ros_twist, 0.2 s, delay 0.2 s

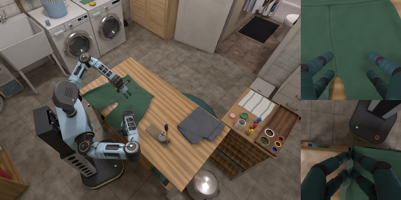R 331 -116 29, -20 -7 -98, -44 90 3, 0, tips 18 -8 132, 19 8 133, -19 5 133, -19 -10 133. L 461 170 127, 26 7 -96, 26 -97 0, 58, tips 19 37 131, 19 -37 131, -19 -37 131, -19 37 131. Base. Camera 238 -725 1334, 26 51 -82, 90 -45 1

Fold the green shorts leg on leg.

right_twist: {linear: {x: 0.000, y: 0.002, z: 0.000}, angular: {x: 0.00, y: 0.00, z: 0.00}}
right_gripper: {position: 0.000}
right_thumb: {thumb_x: 0.000, thumb_y: 0.000, thumb_z: 0.000}
right_index: {index_x: 0.000, index_y: 0.000, index_z: 0.000}
right_middle: {middle_x: 0.000, middle_y: 0.000, middle_z: 0.000}
right_ring: {ring_x: 0.000, ring_y: 0.000, ring_z: 0.000}
left_twist: {linear: {x: 0.000, y: 0.000, z: 0.000}, angular: {x: 0.00, y: 0.00, z: 0.00}}
left_gripper: {position: 0.057}
left_thumb: {thumb_x: 0.000, thumb_y: 0.000, thumb_z: 0.000}
left_index: {index_x: 0.000, index_y: 0.000, index_z: 0.000}
left_middle: {middle_x: 0.000, middle_y: 0.000, middle_z: 0.000}
left_ring: {ring_x: 0.000, ring_y: 0.000, ring_z: 0.000}
cmd_vel: {linear: {x: 0.000, y: 0.000}, angular: {z: 0.00}}
